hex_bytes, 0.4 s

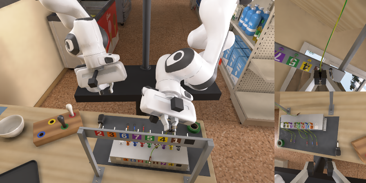R -138 457 518, 20 91 -37, -97 23 3, 26. L 94 428 309, -6 25 -97, 88 48 6, 4. Camera 696, -1 67 75, 100 2 0

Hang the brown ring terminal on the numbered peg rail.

800800800800800800AD28218138CD800800800FFD
